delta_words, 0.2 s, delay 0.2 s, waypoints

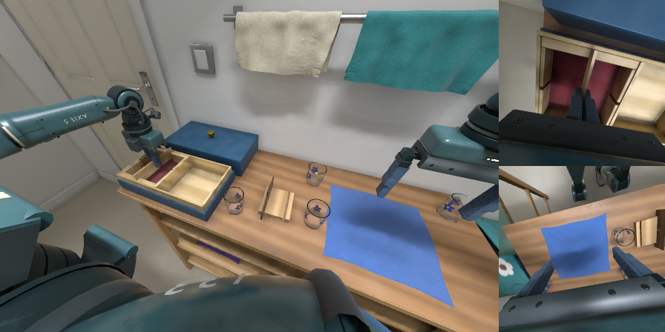R 296 231 171, 0 100 0, -93 0 38, 110. L -313 366 423, 0 100 0, 93 0 -37, 4. Base. Head 22 42. Camera 433, 0 67 74, 100 0 0

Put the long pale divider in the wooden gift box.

L down 5 tipaway 0 close 3 B500500500
